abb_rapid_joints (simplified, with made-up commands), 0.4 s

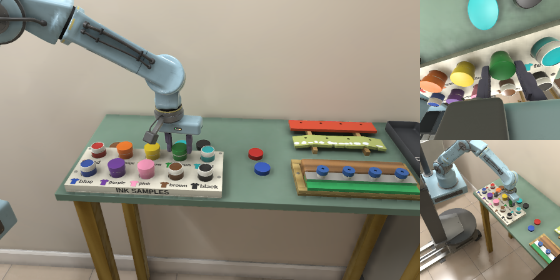R joints 59 40 1 86 -18 63 -80, 360 -489 54, 1 0 -100, 9 -100 0, 39. Torso joints 456. Base. Camera -274 -748 535, 80 20 -56, 24 -97 0
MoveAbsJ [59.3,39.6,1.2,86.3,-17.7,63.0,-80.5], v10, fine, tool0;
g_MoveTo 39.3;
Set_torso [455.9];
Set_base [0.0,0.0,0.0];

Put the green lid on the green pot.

MoveAbsJ [59.3,39.7,1.2,86.5,-17.6,62.7,-80.3], v10, fine, tool0;
g_MoveTo 54.5;
